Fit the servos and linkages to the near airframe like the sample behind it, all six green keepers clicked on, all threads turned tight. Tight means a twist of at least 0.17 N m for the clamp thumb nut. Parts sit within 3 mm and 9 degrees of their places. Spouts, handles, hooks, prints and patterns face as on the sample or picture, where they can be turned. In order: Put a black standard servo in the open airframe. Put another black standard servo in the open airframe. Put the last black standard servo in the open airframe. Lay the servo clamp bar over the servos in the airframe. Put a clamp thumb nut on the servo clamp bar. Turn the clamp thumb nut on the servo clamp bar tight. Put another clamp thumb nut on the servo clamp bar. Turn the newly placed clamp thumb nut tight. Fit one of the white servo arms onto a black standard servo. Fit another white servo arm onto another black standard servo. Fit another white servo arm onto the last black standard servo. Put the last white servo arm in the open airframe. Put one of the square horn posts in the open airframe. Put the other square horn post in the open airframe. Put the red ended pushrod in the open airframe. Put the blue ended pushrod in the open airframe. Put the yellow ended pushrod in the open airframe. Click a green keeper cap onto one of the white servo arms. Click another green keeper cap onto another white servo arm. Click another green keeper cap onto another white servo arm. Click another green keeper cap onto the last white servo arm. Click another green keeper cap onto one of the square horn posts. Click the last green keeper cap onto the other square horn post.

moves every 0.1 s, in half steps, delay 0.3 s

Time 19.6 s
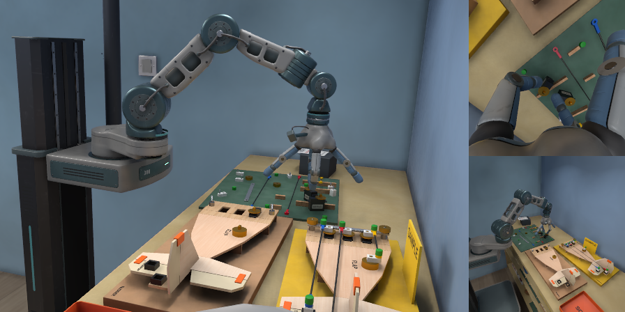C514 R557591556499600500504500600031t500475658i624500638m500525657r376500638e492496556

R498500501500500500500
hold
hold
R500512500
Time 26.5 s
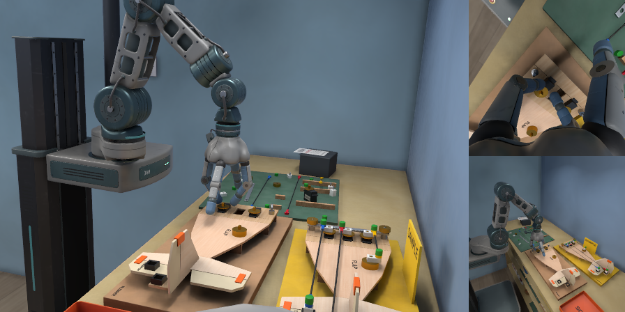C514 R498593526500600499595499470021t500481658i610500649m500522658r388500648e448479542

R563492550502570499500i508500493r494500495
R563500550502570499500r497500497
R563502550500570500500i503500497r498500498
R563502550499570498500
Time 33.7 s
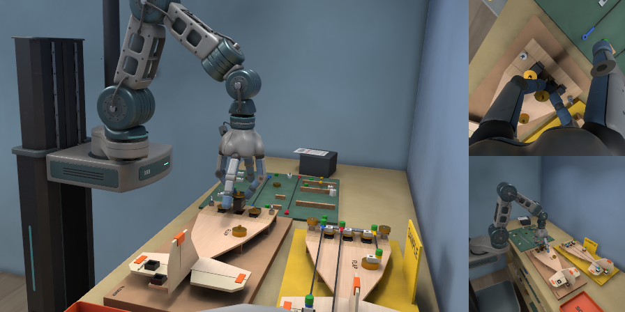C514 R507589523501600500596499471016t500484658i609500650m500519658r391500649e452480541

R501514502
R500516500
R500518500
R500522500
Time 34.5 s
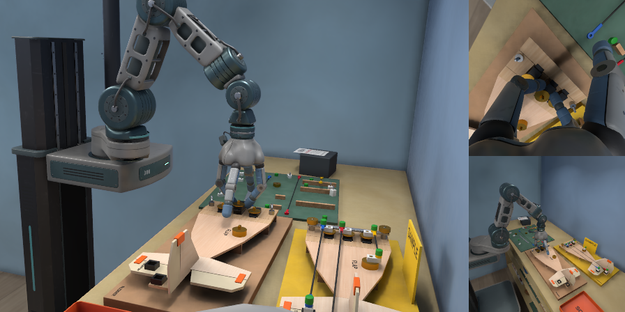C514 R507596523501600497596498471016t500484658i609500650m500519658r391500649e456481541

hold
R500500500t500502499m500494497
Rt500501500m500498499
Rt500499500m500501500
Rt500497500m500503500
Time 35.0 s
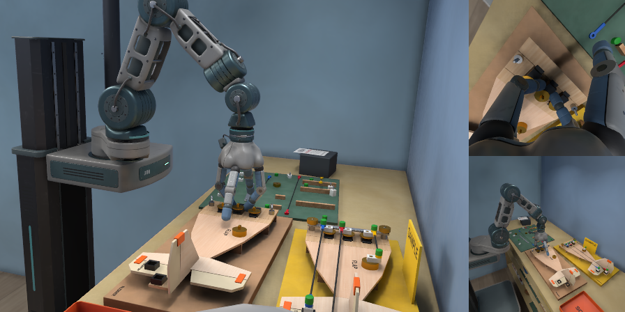C514 R507597523501600497596498471016t500484658i609500650m500519658r391500649e457481540

Rt500496500m500504500
Rt500497500
Rm500501500
Rt500497500
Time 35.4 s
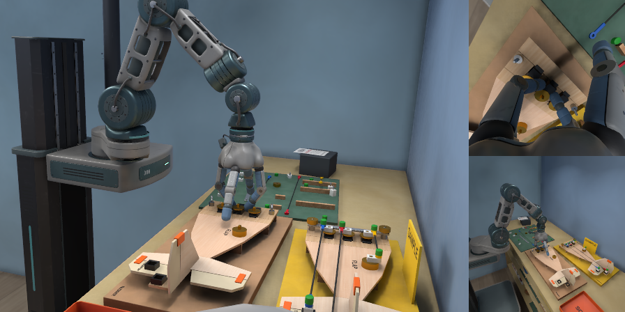C514 R507597523501600497596498471019t500483658i609500650m500521658r391500649e457481540

R500496500
R500480500t500497501
R500462500
R500454500503500500500i504500498m500499500r497500498
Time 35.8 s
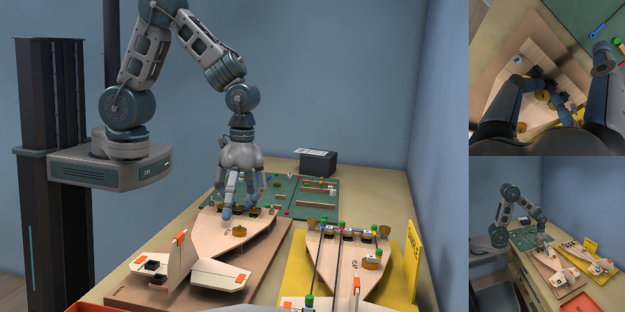C514 R507597523501600497596498471022t500481657i609500650m500523658r391500649e457481540

R500458500504500502500i509500494r492500494
R502474499504500502500i511500492r491500494
Rr492500494
Ri506500495r494500496
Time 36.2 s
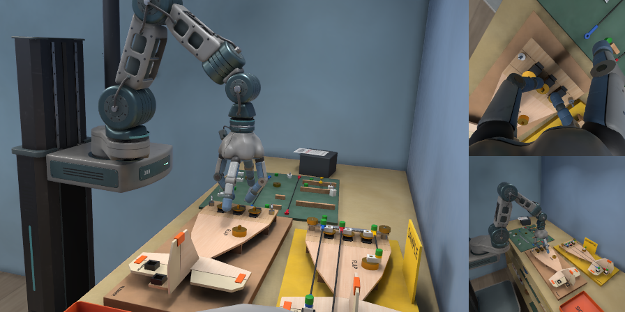C514 R507590523501600498596498471025t500478658i610500649m500523658r391500649e453480542

Ri505500495r494500495
hold
Rt500490503m500510503
Rt500467507m500533507
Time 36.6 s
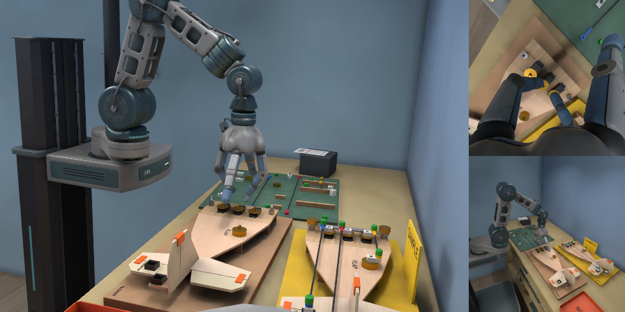C514 R507587523500600500596500471024t500478658i620500642m500522658r381500642e451479542

Rt500445503m500557503r499500499
Rt500444497m500561497
Rt500459493m500544493
hold
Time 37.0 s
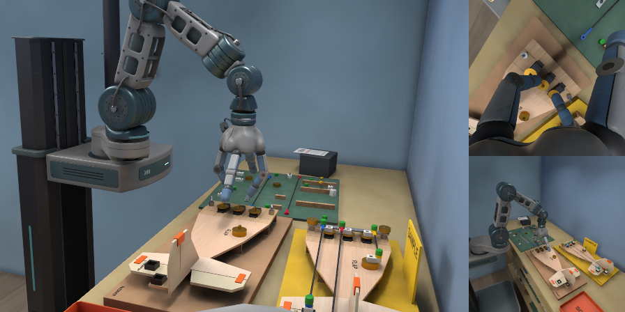C514 R507587523500600500596500471046t500467662i624500638m500532661r377500639e451479542

hold
hold
R498482501t500506499m500495499
R499464506t500512500m500489500
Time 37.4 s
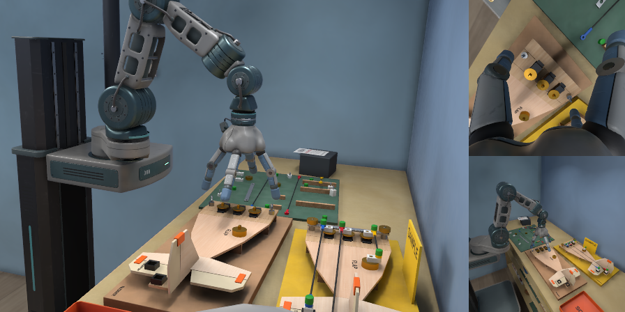C514 R507587523500600500596500471160t500408658i624500638m500590659r376500638e451479542

R503466523m500489500
R506480541500498500500t500511500m500489500
R506496551t500511500m500489500
R506506554500496500500t500511500m500489500e502500509
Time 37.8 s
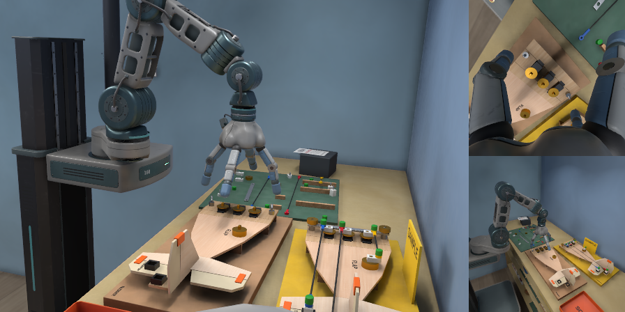C514 R507583524500600500596500471155t500413658i624500638m500588658r376500638e449478543

R507512552t500511499m500490499
R507516552501498502500t500511500m500490500
R507518555501496502500t500511500m500489500
R506520554t500512500m500488500
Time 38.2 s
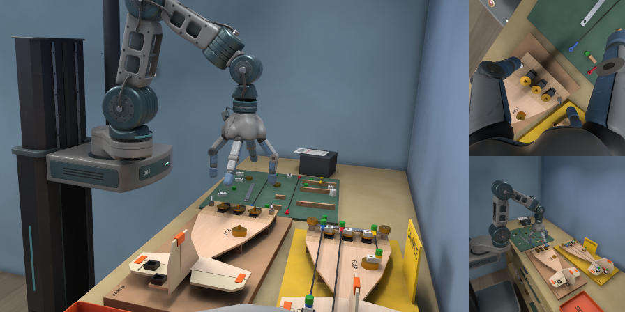C514 R508581534500600499596500473128t500427658i624500638m500574658r376500638e448478546

R506520551502496499500t500512500m500489500
R506520551t500512500m500489500
R506518551500498500500t500512494m500488500
R506518551500496500500t500512484m500488496
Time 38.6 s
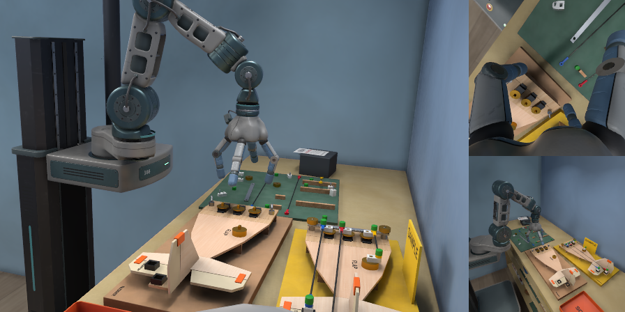C514 R510585545500600500597500475102t500441658i624500638m500562658r376500638e451478549

R506518551t500512476m500488486
R507518552500496500500t500512477m500488479
R506520554t500511485m500488474
R506520554502498499500t500510493m500489481
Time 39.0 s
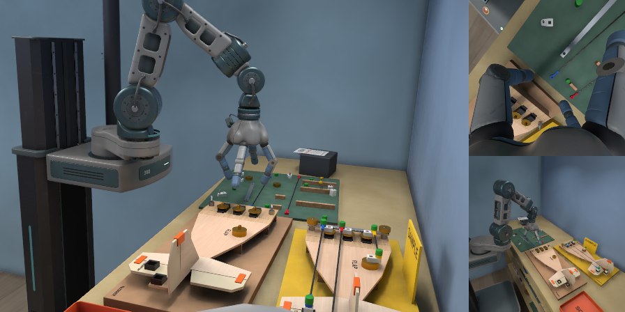C514 R511589556500600500597500477072t500457651i624500638m500548657r376500638e456478553

R506518551502498499500t500509498m500490489
R506518551500496500500m500491496
R506520551500496500500t500505500
R506520551m500494499
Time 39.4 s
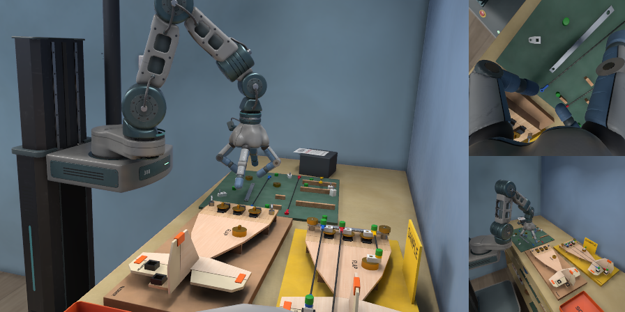C514 R513594568500600500598500479042t500472628i624500638m500533632r376500638e461479558

R506520551500498500500m500495500
R506520551500496500500t500502498i499500501m500497498r501500501
R505526549t500501500i501500500m500497500r499500500
R505530542502496499500
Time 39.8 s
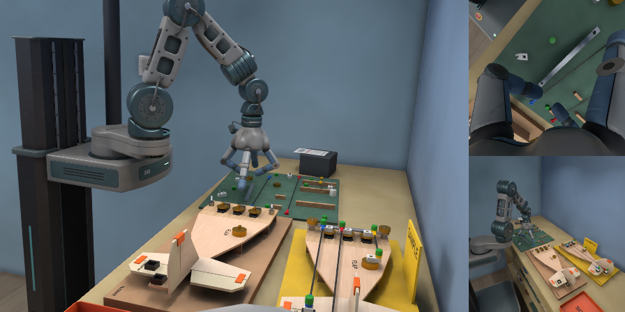C514 R514598579500600500598500481026t500479628i624500638m500524628r376500638e467480564

R504534528m500499501
R502534516
R502522506
hold
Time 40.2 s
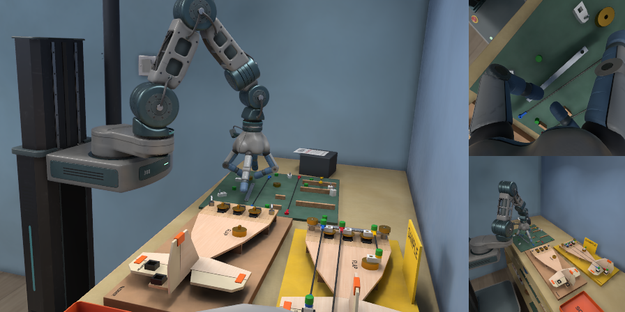C514 R515603589500600500599500484021t500480627i624500638m500520627r376500638e474482571

R499500498
hold
R500502500
R500512500
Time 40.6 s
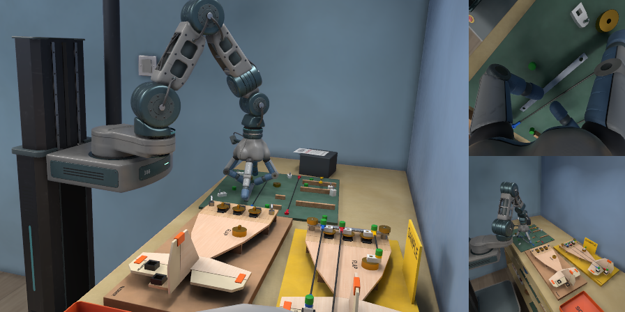C514 R516608591500600500599500484020t500480628i624500638m500520628r375500638e478484574

R499524498
R499528498
R500526500
R500524500
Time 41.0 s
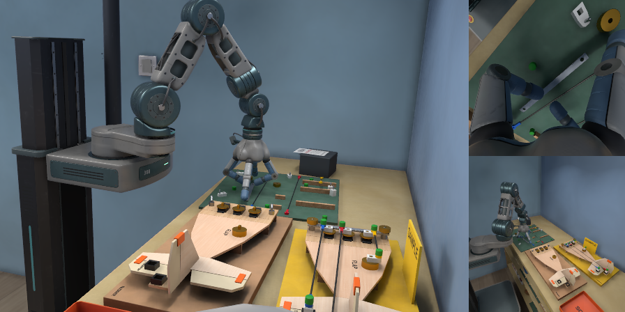C514 R516609591500600500599500484020t500480628i624500638m500520628r375500638e478485574

R500524500i501500499r501500501
R499522498i499500501
Rr505500504
Ri495500505r506500506
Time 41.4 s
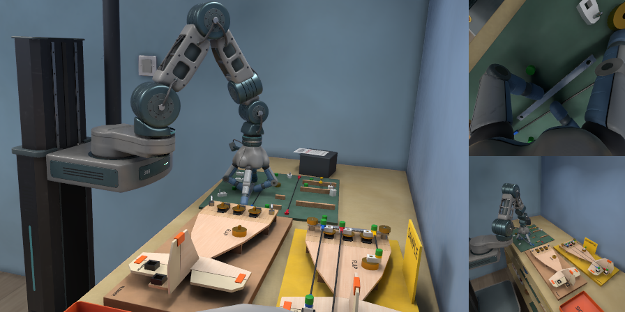C514 R516614591500600500599500484020t500480628i626500636m500520628r373500636e482487576

Rr506500506
Rt500505500i493500507m500495500
Ri494500506r506500506
R499516498t500505500m500495500r505500505
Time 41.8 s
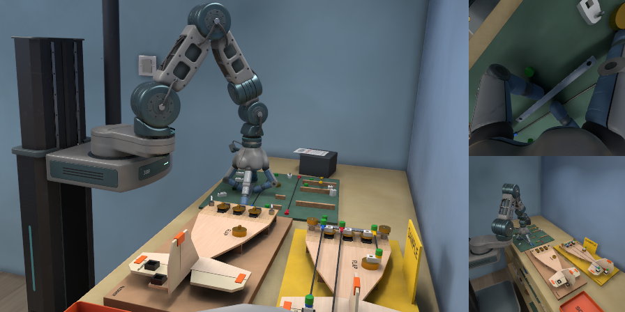C514 R516615591501600500599499484020t500480628i629500633m500520628r371500633e482488576

Rt500505500m500495500
Rt500505500i494500506m500495500
Rt500505500m500495500
Rt500505500m500495500
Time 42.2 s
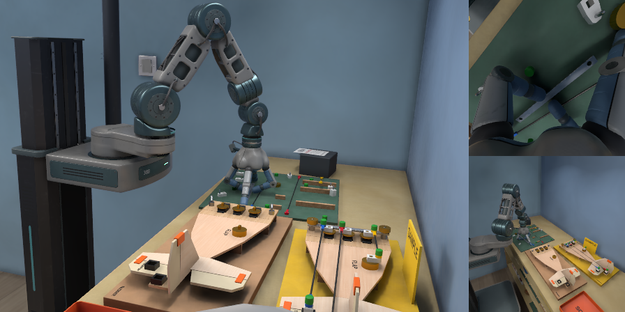C514 R516615591501600500599499484011t500485628i630500632m500516628r371500633e483488576

Rt500501499m500499499
Rt500501498i494500506m500497497r507500507
hold
Ri493500507
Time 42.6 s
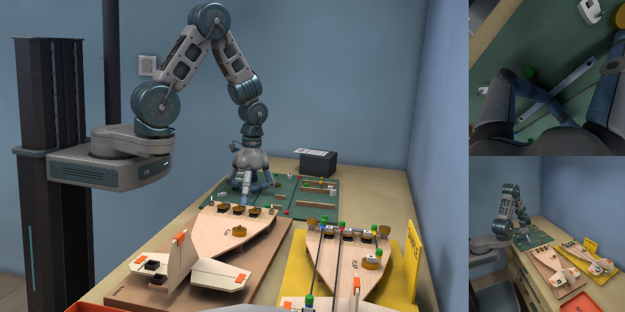C514 R516615591501600500599499484003t500490629i629500633m500512629r371500633e482488576

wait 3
R499514498
R499506498
R499496498
R499488498
R499482498i494500506r507500507
R500476500i494500506r507500507
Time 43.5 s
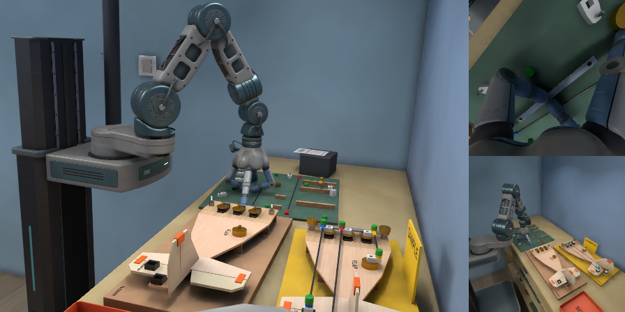C514 R516615591501600500599499484003t500489628i629500633m500512628r372500634e482488576

R500470500i493500506r507500506
R500462500
R499460498i495500504
R499474498i495500504
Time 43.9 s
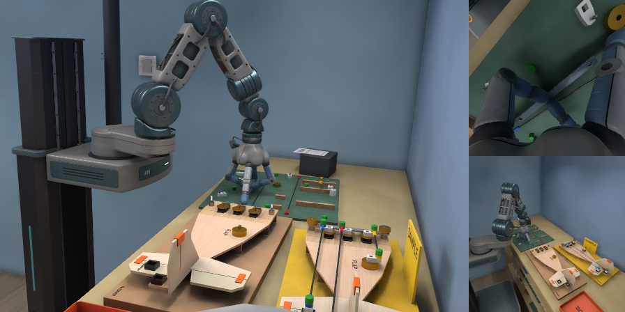C514 R516611591500600500599500484003t500489628i623500640m500512628r379500641e479486575

R500492500i495500504r502500501
hold
Ri499500501r502500502
R499496498500498500500i501500499r505500503
